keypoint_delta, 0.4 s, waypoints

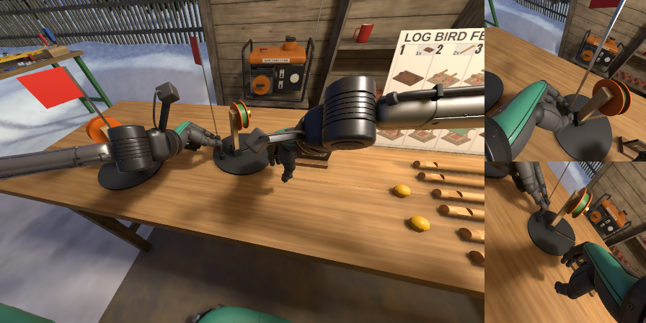R 74 298 258, 1 100 -1, -24 1 97, 40, tips 15 19 125, 23 74 126, 7 74 125, -10 40 66, -21 39 60. L -89 280 353, 71 63 32, 47 -7 -88, 4, tips 16 -34 124, 16 -60 125, 6 -46 62, -10 -43 56, -22 -42 51. Base. Head 11 30. Camera 356, -4 72 69, 100 6 0

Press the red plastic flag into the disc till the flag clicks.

R500500500501500496499500504t500500500i500500500m500499500r500500500l500501499 L499500500499500505504499497t500491497i501509497m500500500r500500500l501501500 B500500500 E499500
